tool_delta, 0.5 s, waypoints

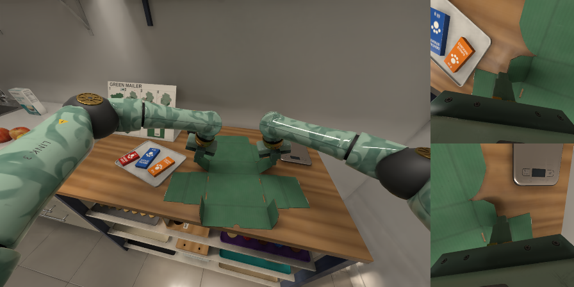R 243 437 420, 29 95 13, 96 -29 -5, 0. L -80 436 434, -30 94 15, 95 31 -4, 0. Base. Head 11 39. Camera 504, 0 63 78, 100 0 0

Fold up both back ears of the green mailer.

R506452481537499505501 L506548482463499495500 E499500
